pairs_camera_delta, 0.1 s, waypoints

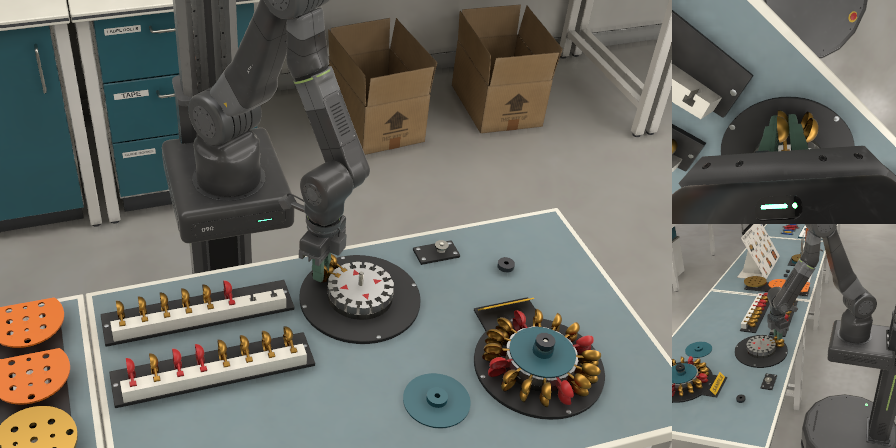R -30 97 1864, -5 75 66, 47 -57 67, 14. Base. Camera 1313, 3 -76 -65

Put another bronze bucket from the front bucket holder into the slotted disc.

position x=+0 y=-1 z=-1 rotation rx=-0.2 ry=-0.4 rz=+0.1 grip=+7 | base forward=+0 left=+0 turn_left=+0.0
